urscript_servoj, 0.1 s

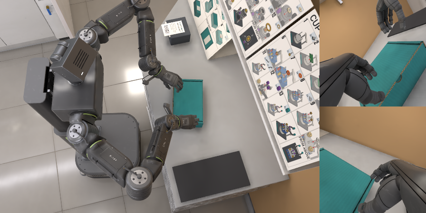R joints 109 46 -122 124 44 -47 107, 502 -90 136, 4 35 -94, 100 0 4, 55, tips 13 5 104, 18 73 105, 4 74 105, -10 73 102, -23 74 91. L joints 87 48 -104 136 26 -64 81, 450 68 120, 21 -9 -97, -88 41 -23, 33, tips 13 -15 105, 18 -60 105, 4 -61 105, -10 -62 102, -23 -63 92. Torso joints 764. Base. Camera 377 -550 1534, 0 35 -94, 100 -3 -1
servoj([1.8993, 0.8017, -2.1325, 2.1573, 0.7740, -0.8135, 1.8646]) # right
rq_move(80) # right
set_thumb([0.013, 0.005, 0.104]) # right
set_index([0.018, 0.073, 0.105]) # right
set_middle([0.004, 0.074, 0.105]) # right
set_ring([-0.010, 0.073, 0.102]) # right
set_little([-0.023, 0.074, 0.091]) # right
servoj([1.5264, 0.8417, -1.8224, 2.3672, 0.4564, -1.1141, 1.4141]) # left
rq_move(149) # left
set_thumb([0.013, -0.015, 0.105]) # left
set_index([0.018, -0.060, 0.105]) # left
set_middle([0.004, -0.061, 0.105]) # left
set_ring([-0.010, -0.062, 0.102]) # left
set_little([-0.023, -0.063, 0.092]) # left
set_torso([0.764])
set_base([0.000, 0.000, 0.0000])

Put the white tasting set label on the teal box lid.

servoj([1.9443, 0.7946, -2.1763, 2.1069, 0.8153, -0.6653, 1.6583]) # right
rq_move(108) # right
set_thumb([0.013, 0.010, 0.104]) # right
set_index([0.018, 0.068, 0.105]) # right
set_middle([0.004, 0.069, 0.105]) # right
set_ring([-0.010, 0.068, 0.102]) # right
set_little([-0.023, 0.067, 0.092]) # right
servoj([1.4872, 1.0657, -1.8417, 2.4172, 0.2835, -1.0297, 1.4330]) # left
rq_move(171) # left
set_thumb([0.013, -0.018, 0.104]) # left
set_index([0.018, -0.057, 0.105]) # left
set_middle([0.004, -0.059, 0.105]) # left
set_ring([-0.010, -0.060, 0.102]) # left
set_little([-0.023, -0.061, 0.092]) # left
set_base([0.000, 0.000, -0.0004])
